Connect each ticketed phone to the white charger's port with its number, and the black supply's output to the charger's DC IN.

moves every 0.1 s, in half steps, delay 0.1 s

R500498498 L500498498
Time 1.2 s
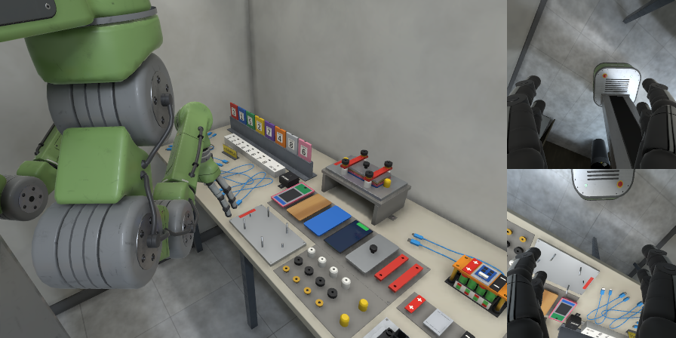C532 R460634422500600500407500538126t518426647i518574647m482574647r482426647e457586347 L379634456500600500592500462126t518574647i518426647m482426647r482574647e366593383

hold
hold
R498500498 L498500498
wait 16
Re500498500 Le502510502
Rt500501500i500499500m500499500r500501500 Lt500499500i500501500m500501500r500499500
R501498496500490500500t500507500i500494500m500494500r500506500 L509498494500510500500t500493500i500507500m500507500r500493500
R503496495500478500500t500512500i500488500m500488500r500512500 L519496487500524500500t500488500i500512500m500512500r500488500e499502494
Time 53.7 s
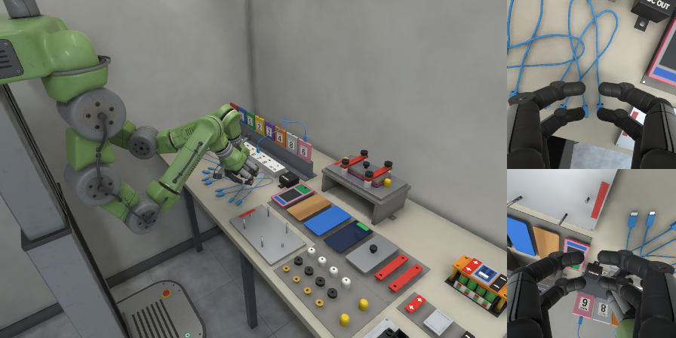C532 R486652475538590520427517566014t518485631i518515631m482515631r482485631e413635417 L481665502511599509579498438014t518515630i518485630m482485630r482515631e399619495

R454516454510584541500 L497544473488496510500
R455516452505586538500 L496526487493498503500
R455516452501588537500
R458516455498586532500
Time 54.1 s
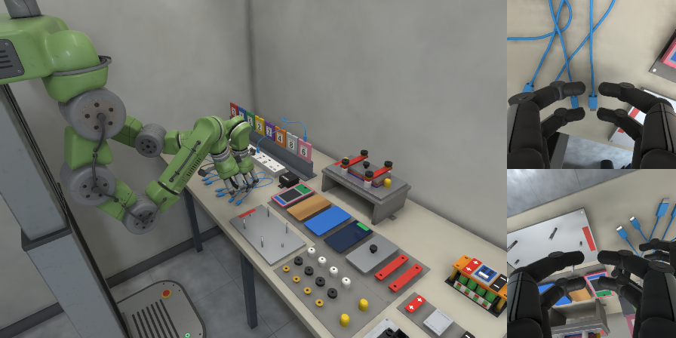C532 R476655465520597511475495597014t518485631i518515631m482515631r482485631e412633416 L481675495500600500581500441014t518515630i518485630m482485630r482515631e404618494

R461514460494580527500 L498498502500500500500
R470512467494562521500e481446484 Le502500500
R476508477495542515500
R488504487496522507500
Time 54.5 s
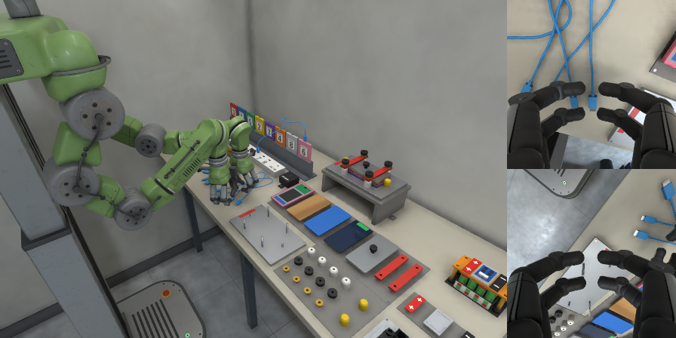C532 R468658457504600501531497595014t518485631i518515631m482515631r482485631e409626413 L481675495500600500581500441014t518515630i518485630m482485630r482515631e404618494

R495502495
hold
hold
hold
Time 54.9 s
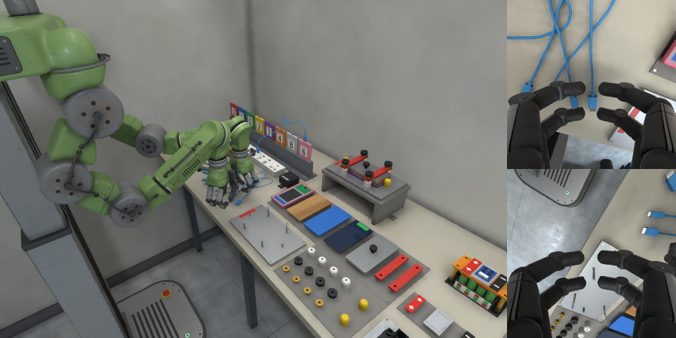C532 R467659455500600500540500592014t518485631i518515631m482515631r482485631e408623412 L481675495500600500581500441014t518515630i518485630m482485630r482515631e404618494

hold
L498498502
R498500502
hold
R498500502
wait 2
L498508500
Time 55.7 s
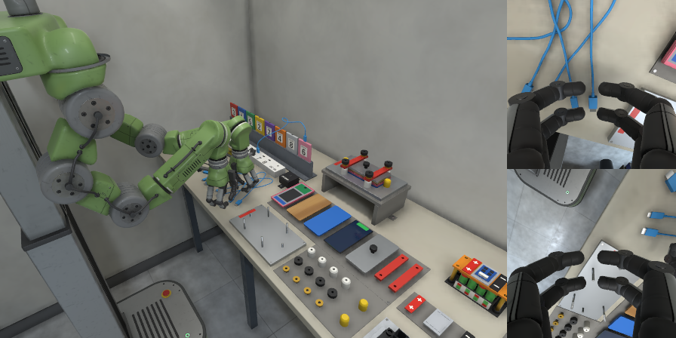C532 R467659455500600500540500592014t518485631i518515631m482515631r482485631e408624412 L481675495500600500581500441014t518515630i518485630m482485630r482515631e404618495

L500520500500498500500
L500532500500496500500
L502540500500496498500
L500542500500496498500
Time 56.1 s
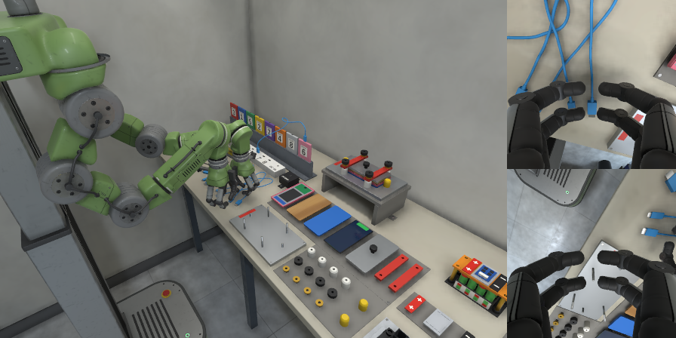C532 R467659455500600500540500592014t518485631i518515631m482515631r482485631e408624412 L481680495499600500582500443014t518515630i518485630m482485630r482515631e404618495

L500534498
L498524500
L498516500
hold
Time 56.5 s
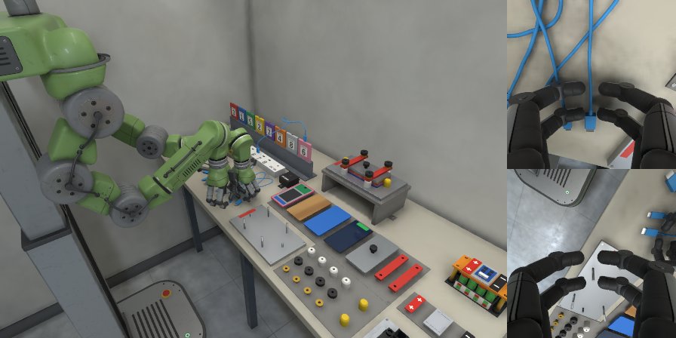C532 R467659455500600500540500592014t518485631i518515631m482515631r482485631e408624412 L482686495500600500583500444014t518515630i518485630m482485630r482515631e404619494

hold
hold
Lt500495500i500505500m500505500r500495500
hold
Li500505500m500505500r500495500
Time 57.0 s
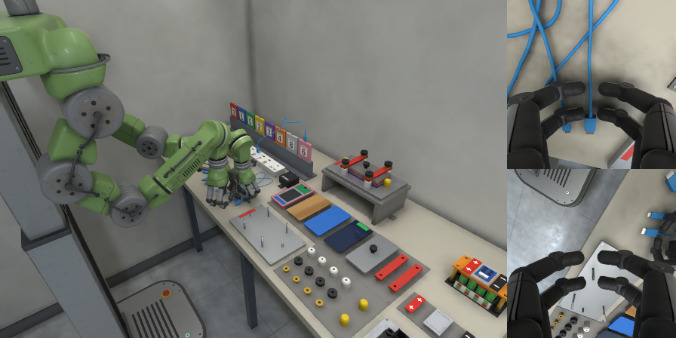C532 R467659455500600500540500592014t518485631i518515631m482515631r482485631e408624412 L482687495500600500583500444012t518514630i518486631m482485630r482514631e404620494

Lt500497500i500505500m500505500r500495500
Lt500497500i500505500m500505500r500495500
Lt500496500i500505500m500505500r500495500
Lt500496500i500505500m500502500r500497500
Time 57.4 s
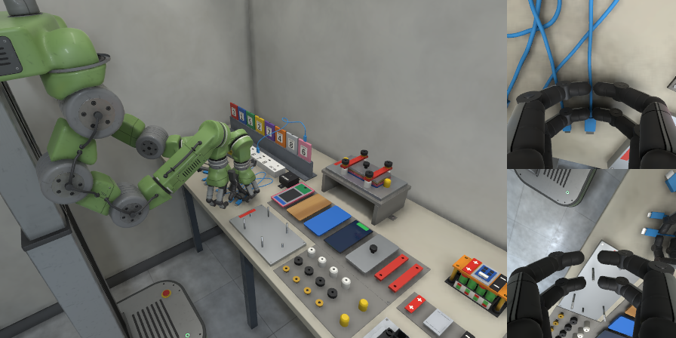C532 R467659455500600500540500592014t518485631i518515631m482515631r482485631e408624412 L482687495500600500583500444001t518509631i518492631m482492631r482508631e404620494

Lt500496500i500505500m500500499r500500499
Lt500495500i500506499m500500499
Lt500495499i500503499
Lt500497497i500505496m500504498r500496498
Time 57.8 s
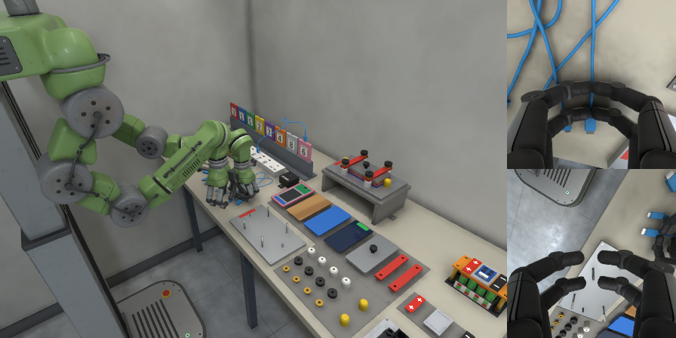C532 R467659455500600500540500592014t518485631i518515631m482515631r482485631e408624412 L482687495500600500583500444000t518506632i518494632m482492631r482508631e404620494

Lt500494495i500510493m500509495r500491495
Lt500492493i500515490m500513492r500486492
Lt500491493i500515490m500514492r500486492
hold
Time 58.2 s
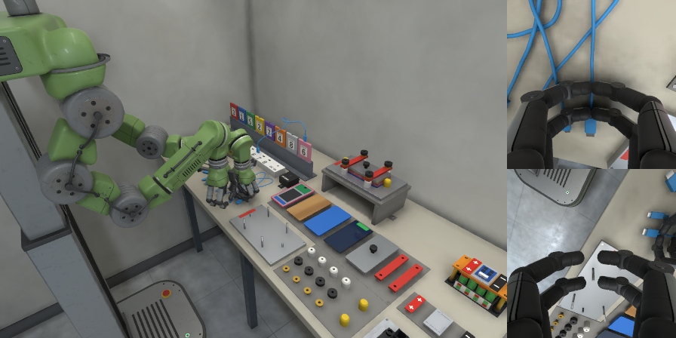C532 R467659455500600500540500592014t518485631i518515631m482515631r482485631e408624412 L482687495500600500583500444000t518506632i518494632m482492631r482507631e404620494

L496496501
L496488501
L498476500
L500456502
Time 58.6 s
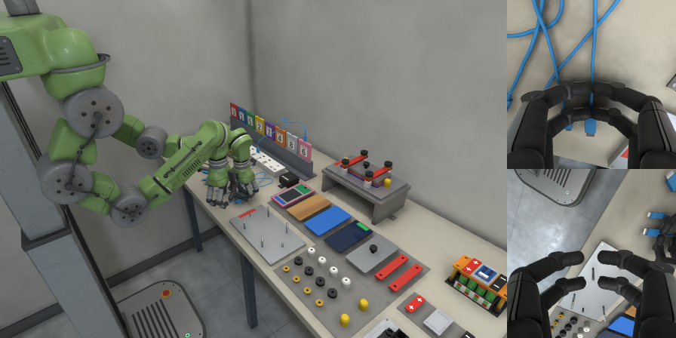C532 R467659455500600500540500592014t518485631i518515631m482515631r482485631e408624412 L482686495500600500583500444000t518506631i518494632m482492631r482507631e404620494

L498434508
L498412520
L499396535
L500384549502500502500
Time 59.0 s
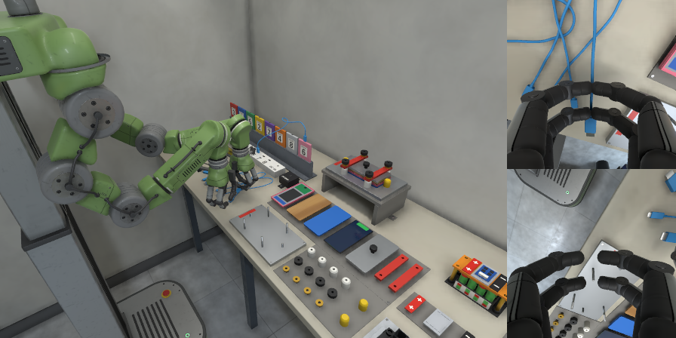C532 R467659455500600500540500592014t518485631i518515631m482515631r482485631e408624412 L482671498501600500583499444000t518506632i518494632m482492631r482507631e404618495

L500378559
L501378566
L501378567
L499376565500500500500
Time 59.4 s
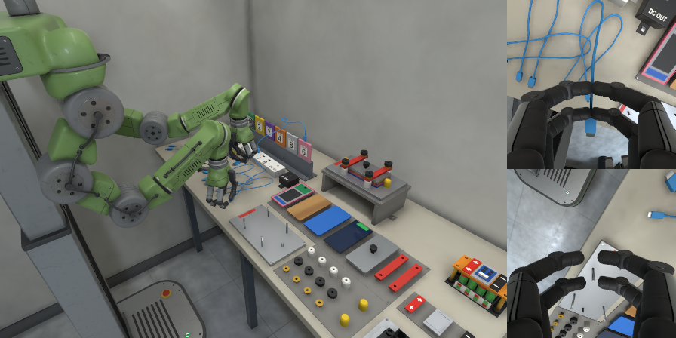C532 R467659455500600500540500592014t518485631i518515631m482515631r482485631e408624412 L482647510500600500583500444000t518506631i518494632m482492631r482507631e408608500

L498376559501500496500
L496374548502500488500
L495372534506500479500
L494378519508500471500
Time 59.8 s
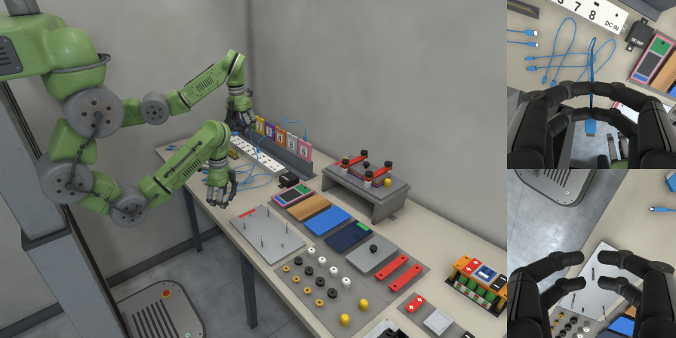C532 R467659455500600500540500592014t518485631i518515631m482515631r482485631e408624412 L483622521506600501583495444000t518506632i518494632m482492631r482507631e410592505

L494388507509500467500
L494404501507500467500
L494418499506500471500r500486491
L496428499507500475500
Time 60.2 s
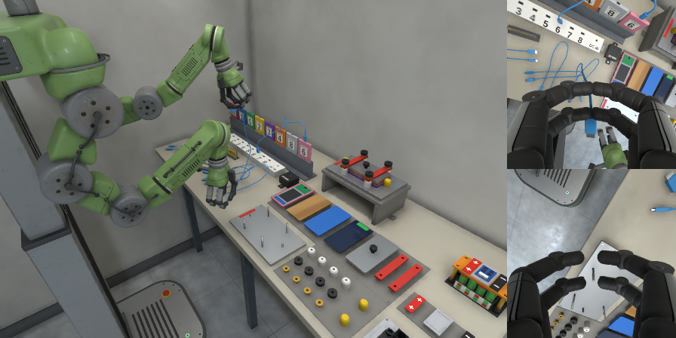C532 R467659455500600500540500592014t518485631i518515631m482515631r482485631e408624412 L482600523529595506580479443000t518506631i518496631m482492631r482507631e405588505

L496432499507500477500
L496434499504500478500
L496432499505500476500
L494432499505500476500
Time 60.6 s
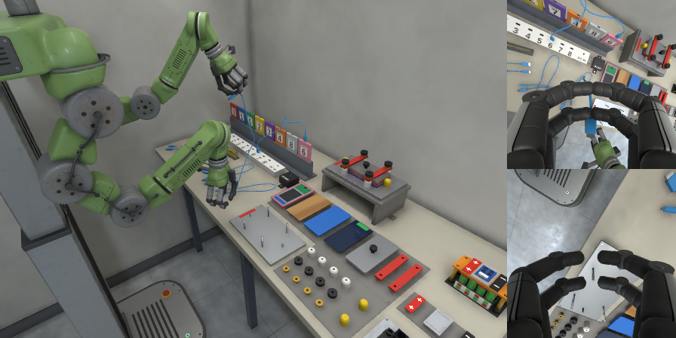C532 R467659455500600500540500592014t518485631i518515631m482515631r482485631e408624412 L483586523544589510575469442000t518506631i518496631m482492631r482507631e403587505

L495432497505500476500
L496432499505500476500
L496432499507500475500
L496434499507500475500
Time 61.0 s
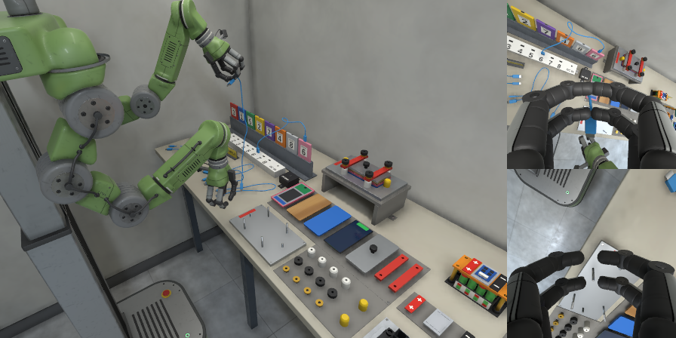C532 R467659455500600500540500592014t518485631i518515631m482515631r482485631e408624412 L483572523559580513569458441000t518506631i518496631m482492631r482507631e404586505

L494434499505500476500
L494434499505500476500
L496436499505500476500
L496446499504500480500
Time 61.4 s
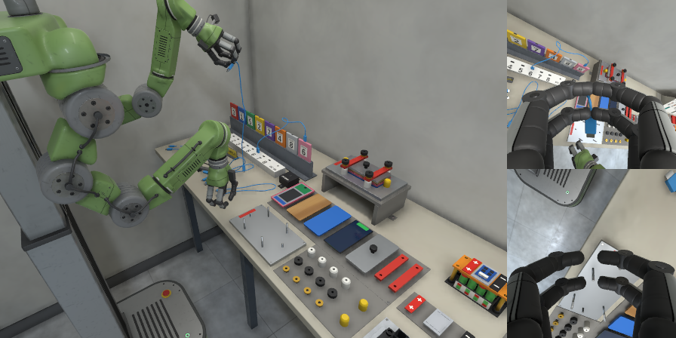C532 R467659455500600500540500592014t518485631i518515631m482515631r482485631e408624412 L482558523572568516561450439000t518506631i518496631m482492631r482507631e405585505

L496460499503500486500
L496478499502500492500
hold
L498496500
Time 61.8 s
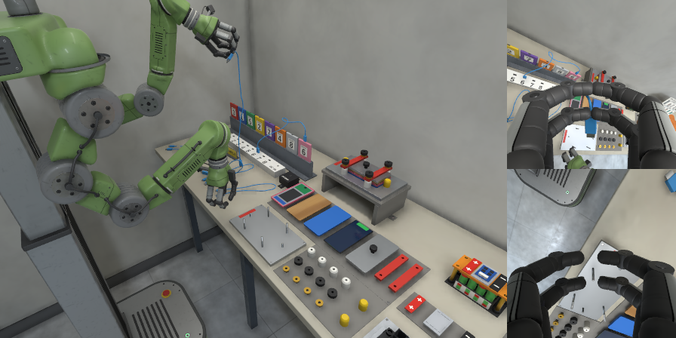C532 R467659455500600500540500592014t518485631i518515631m482515631r482485631e408624412 L483551522577561517557446438000t518506631i518496631m482492631r482507631e407584506

hold
hold
L496498499
hold
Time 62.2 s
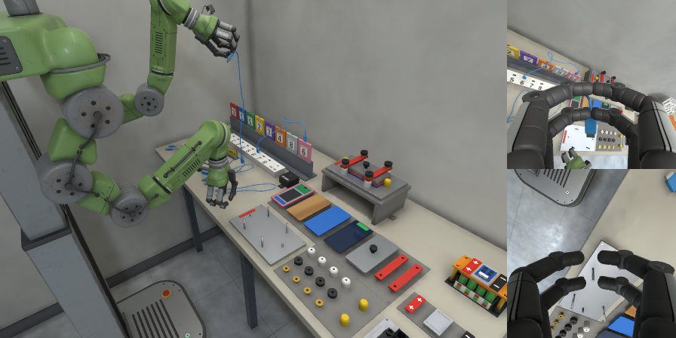C532 R467659455500600500540500592014t518485631i518515631m482515631r482485631e408624412 L483551522577561517557446438000t518506631i518496631m482492631r482507631e407584506

hold
hold
hold
hold
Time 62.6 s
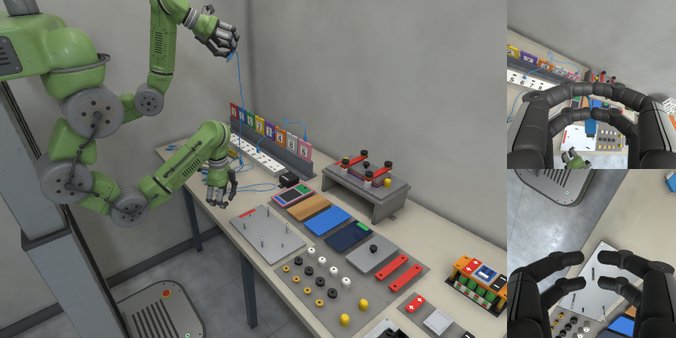C532 R467659455500600500540500592014t518485631i518515631m482515631r482485631e408624412 L483551522577561517557446438000t518506631i518496631m482492631r482507631e407584506

hold
hold
hold
hold
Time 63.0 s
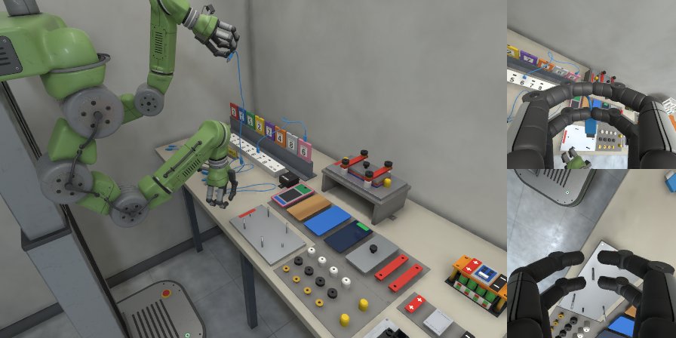C532 R467659455500600500540500592014t518485631i518515631m482515631r482485631e408624412 L483551522577561517557446438000t518506631i518496631m482492631r482507631e407584506

hold
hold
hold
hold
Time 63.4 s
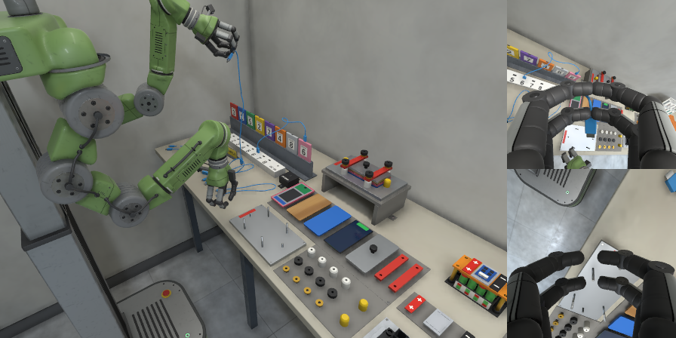C532 R467659455500600500540500592014t518485631i518515631m482515631r482485631e408624412 L483551522577561517557446438000t518506631i518496631m482492631r482507631e407584506

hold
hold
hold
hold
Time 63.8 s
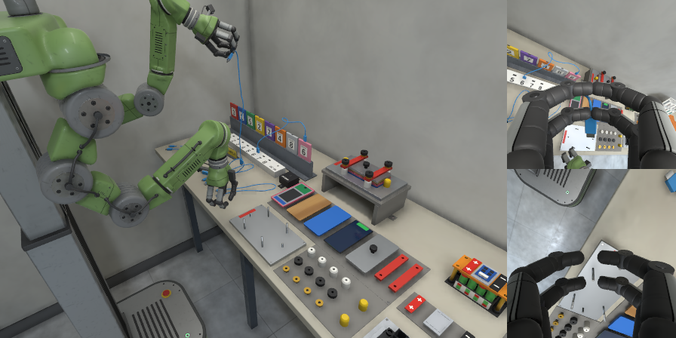C532 R467659455500600500540500592014t518485631i518515631m482515631r482485631e408624412 L483551522577561517557446438000t518506631i518496631m482492631r482507631e407584506

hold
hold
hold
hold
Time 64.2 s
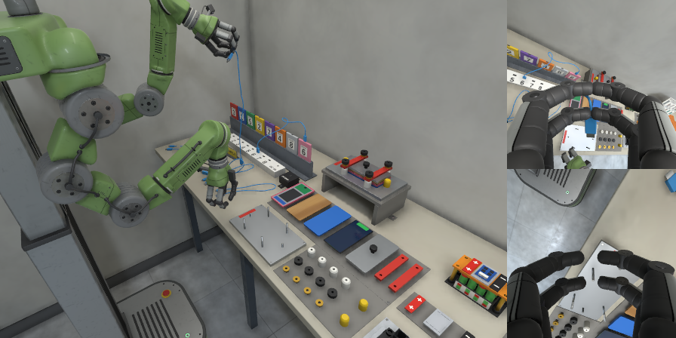C532 R467659455500600500540500592014t518485631i518515631m482515631r482485631e408624412 L483551522577561517557446438000t518506631i518496631m482492631r482507631e407584506

Rt500499500i500501500m500501500r500499500 L502502492494496501500
Rt500494500i500507500m500506500r500494500 L506508481485492503500
Rt500488501i500512500m500512500r500488500 L515518466474488505500e501492484
Rt500486501i500514500m500514500r500486500 L522524453466482507500
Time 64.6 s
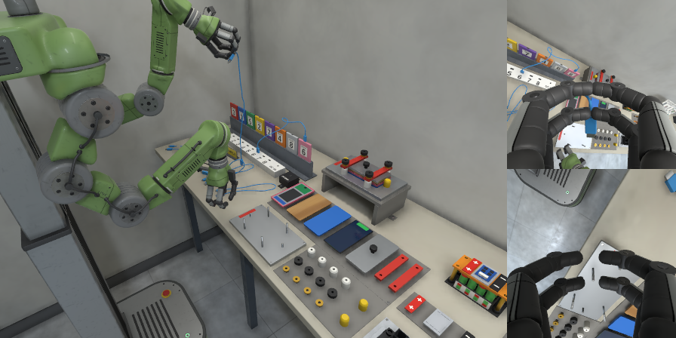C532 R467659455500600500540500592021t518481631i518518631m482518631r482482631e408624412 L484553520576564516560442444000t518506631i518496631m482492631r482507631e407584505

L525530446459476510500
L526532442457474512500
L528532442458472514500
Rt500500499 L528530442460470516500
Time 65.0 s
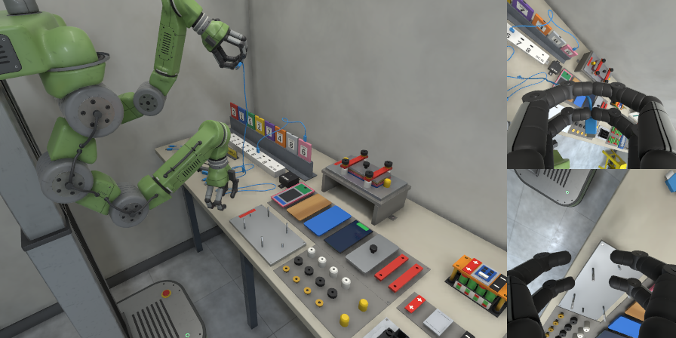C532 R467659455500600500540500592045t518469632i518530631m482530631r482470631e408623412 L489559509568573508572436473000t518506631i518496631m482492631r482507631e410582500

L528530442462468517500
L526530442464468517500
L526532442466466518500
L526532444470466518500
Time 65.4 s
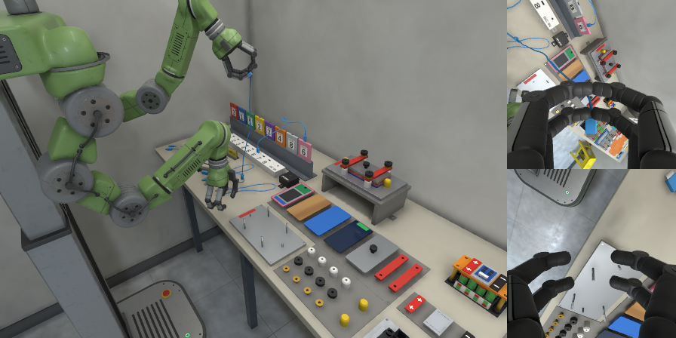C532 R467659455500600500540500592045t518469631i518530631m482531631r482470631e408623412 L495566497557582502582443507000t518506631i518496631m482492631r482507631e415578495

L524540450473466521500
L518548461477468524500
L509562477483472525500
L496570497489476524500
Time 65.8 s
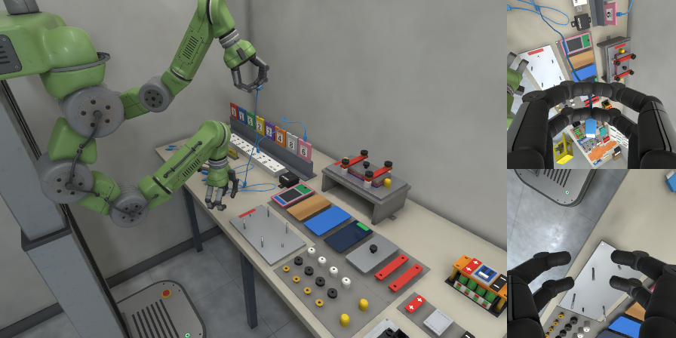C532 R467659455500600500540500592045t518469631i518530631m482531631r482470631e408623412 L500576487543590499584461536000t518506631i518496631m482492631r482507631e420575491

L477568522494484517500
L457556542500494508500
L434542562507506497500
L422530574510512490500
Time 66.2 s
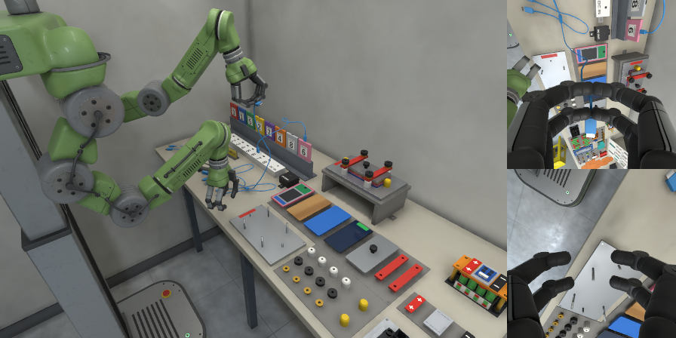C532 R467659455500600500540500592045t518469631i518530631m482531631r482470631e408623412 L495589492533594500584470545000t518506631i518496631m482492631r482507631e417579492

L416526581513514488500
L416528581515512489500
L421530580516508493500
R500500502 L421534580515506497500
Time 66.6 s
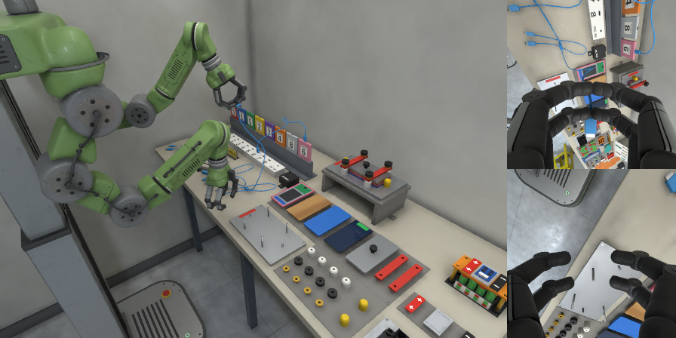C532 R467659455500600500540500592045t518469631i518530631m482531631r482470631e408623412 L479595509542591505584459535000t518506631i518496631m482492631r482507631e401592499

R504500509500502500500 L423538578512504500500
R510500520500504500500 L423542576511502504500
R525502546500512500500 L426550575508496510500
R538506573500518500500 L430556572504492513500
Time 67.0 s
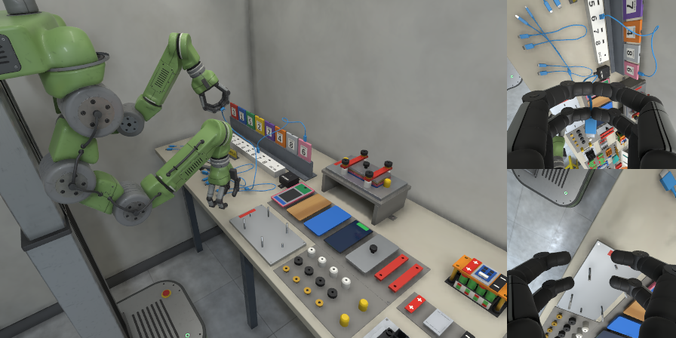C532 R468659458500600500542500591045t518469631i518530631m482531631r482470631e410624414 L464603525542590511585457530000t518506631i518496631m482492631r482507631e387601503

R554508599500524500500 L435564571501488516500e442502503
R561508612502526498500 L440570565498486518500
R564506619502528498500 L451580553492480521500
R564508617502528498500 L461588541485472524500
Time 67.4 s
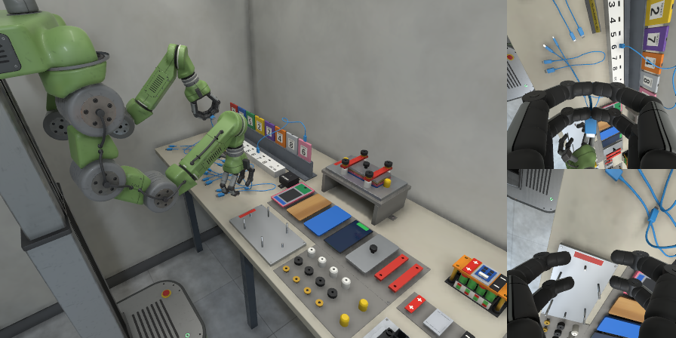C532 R480662478500600499556501583045t518469631i518530631m482531631r482470631e425625427 L451617539530594514586467538000t518506631i518496631m482492631r482507631e376603504

R561516610502526498500 L471594531482466527500
R554522599502522498500 L481592523482466527500
R540524575503516496500 L487574512485472522500e516500513
R525520548503512496500 L491548506491480515500e511492508
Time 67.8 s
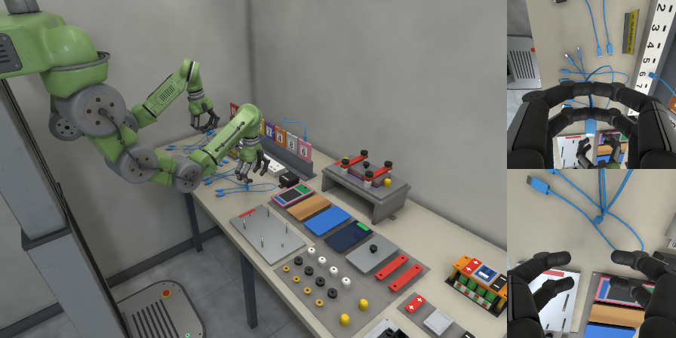C532 R492666500499600499570502572045t518469631i518530631m482531631r482470631e440622445 L445637545510599506579489560000t518506631i518496631m482492631r482507631e377606507

R510512520 L494522499494490507500
L496504497
hold
hold
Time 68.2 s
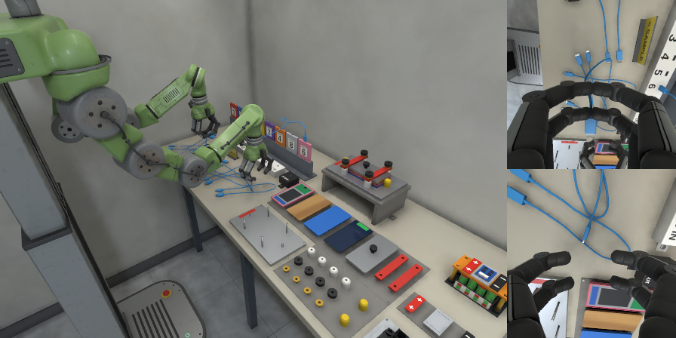C532 R494668505500600499572500569045t518469631i518530631m482531631r482469631e443621450 L444641545505600503576495565000t518506631i518496631m482492631r482507631e378605508

hold
hold
L500498498
R500500498
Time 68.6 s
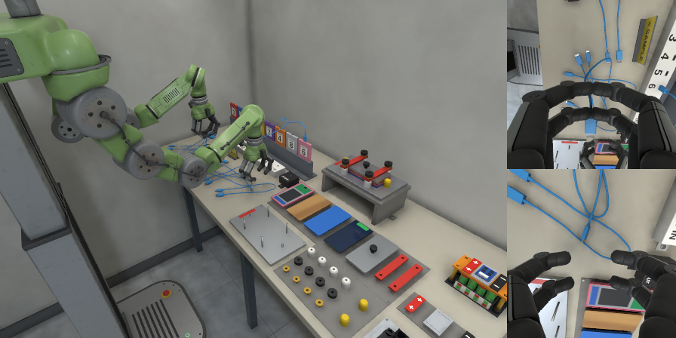C532 R494668505500600500572500569045t518469631i518530631m482531631r482470631e443621449 L444641545505600503576495565000t518506631i518496631m482492631r482507631e378605508

hold
L498500498
R498498498
hold
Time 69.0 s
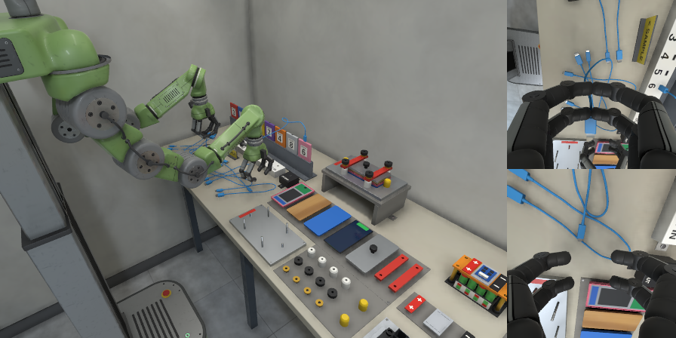C532 R495668504501600500572500569045t518469631i518530631m482531631r482470631e443621449 L444641545505600503576494565000t518506631i518496631m482492631r482507631e378605508

Rt500503500i500498500m500498500r500502500
R489506506500504500500t500509500i500492500m500493500r500507500
R476514516502508500500t500513500i500488500m500488500r500512500 L498498498
R460526529502514500500i500488500m500488500r500512500
R445534540500518500500t500507500i500495500m500495500r500505500
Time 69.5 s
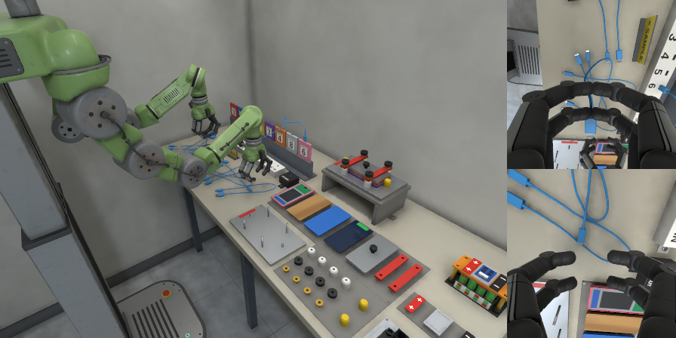C532 R493670506500600500574500567031t518477631i518524631m482525631r482475631e442622450 L445641545505600503576494565000t518506631i518496631m482492631r482507631e378605508

R445536540500518500500t500504500i500495500m500495500r500505500
R454532534502516500500t500495499i500496498m500496498r500504498
R474524519502510500500t500496500i500499500m500499500r500501500
R486518507t500502500i500499500m500498500r500502500
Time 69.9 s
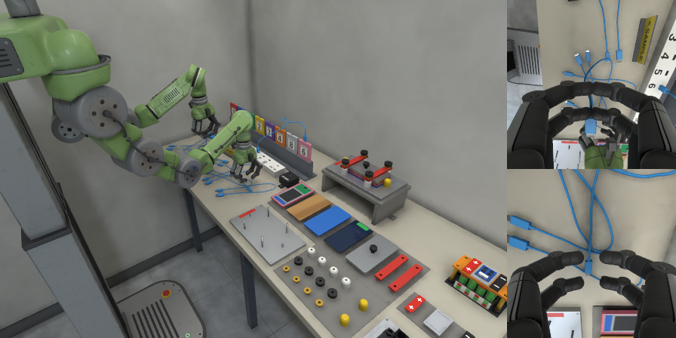C532 R483677514500600500582500558017t518483631i518516631m482517631r482483631e437624452 L444641545505600503576494565000t518506631i518496631m482492631r482507631e378605508

R496514499t500504499i500496499m500496499r500504499
R498512498t500502500i500499500m500499500r500501500
R500512498t500501499i500498499m500498499r500502499
R500514498t500501501i500501501m500501501r500499501
